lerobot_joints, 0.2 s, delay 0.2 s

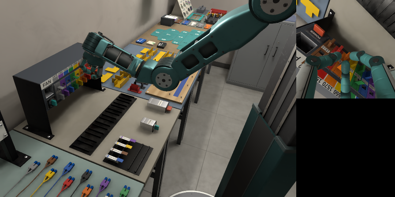R joints 21 34 74 -52 -81 -90, 572 -317 197, 32 -34 -88, 33 91 -24, 13, tips 0 -19 153, 16 9 153, -6 3 147. Torso joints 811. Base. Camera 395 551 684, -7 -81 -58, -100 4 7
{"j1.pos": 21.4, "j2.pos": 34.2, "j3.pos": 73.9, "j4.pos": -52.2, "j5.pos": -81.2, "j6.pos": -89.8, "grip.pos": 9, "thumb_x.pos": 0.0, "thumb_y.pos": -19.0, "thumb_z.pos": 153.0, "index_x.pos": 16.4, "index_y.pos": 9.5, "index_z.pos": 153.0, "middle_x.pos": -6.0, "middle_y.pos": 3.5, "middle_z.pos": 147.1, "t1.pos": 811.3, "forward.pos": 0.0, "left.pos": 0.0, "turn_left.pos": 0.0}

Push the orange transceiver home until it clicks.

{"j1.pos": 20.8, "j2.pos": 26.5, "j3.pos": 87.7, "j4.pos": -51.5, "j5.pos": -85.1, "j6.pos": -94.3, "grip.pos": 29, "thumb_x.pos": 0.0, "thumb_y.pos": -19.2, "thumb_z.pos": 153.0, "index_x.pos": 16.4, "index_y.pos": 9.7, "index_z.pos": 153.0, "middle_x.pos": -43.6, "middle_y.pos": 25.7, "middle_z.pos": 158.6, "t1.pos": 811.2, "forward.pos": 0.1, "left.pos": 0.0, "turn_left.pos": 0.0}
